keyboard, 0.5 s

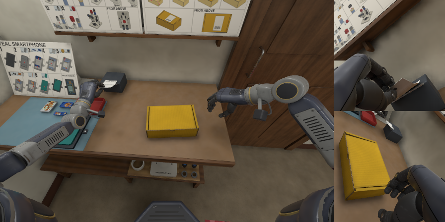R 199 425 352, -12 99 11, -80 -16 58, 30, tips 15 25 125, 21 69 125, 4 69 125, -13 69 122, -27 72 110. L -345 476 564, 9 53 85, -6 85 -52, 0, tips 15 -41 123, 21 -52 125, 4 -51 125, -12 -48 121, -28 -49 109. Base. Head 0 50. Camera 585, 0 77 64, 100 0 0

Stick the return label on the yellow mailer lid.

R> a3 f3 w20 k1 q7 l3 L> d27 r67 s50 q1
